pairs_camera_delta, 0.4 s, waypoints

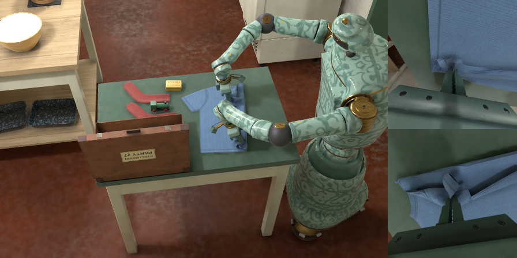R 170 -152 2084, 22 62 75, 0 77 -63, 4. L 213 45 1928, 40 59 70, -1 -77 64, 3. Base. Camera 1542, -2 -64 -77

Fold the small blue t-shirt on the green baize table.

R: position x=+2 y=-6 z=-8 rotation rx=-0.1 ry=+0.9 rz=-0.7 grip=+2 | L: position x=+1 y=-4 z=-5 rotation rx=+0.2 ry=+0.5 rz=-0.5 grip=-3 | base forward=+0 left=+0 turn_left=+0.0
